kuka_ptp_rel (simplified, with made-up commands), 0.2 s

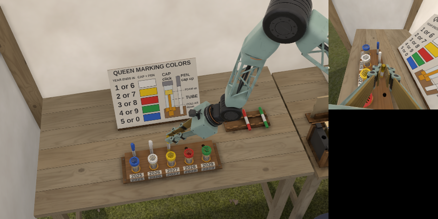R joints 31 52 117 -17 -35 5, 839 -414 147, 68 -21 -70, -29 -96 0, 13. Torso joints 290. Base. Camera 936 572 1540, -5 -64 -77, -99 15 -6

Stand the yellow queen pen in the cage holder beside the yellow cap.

PTP_REL {A1 0.00, A2 0.46, A3 -0.17, A4 0.12, A5 -0.27, A6 -0.14}
GRIP(7.6)
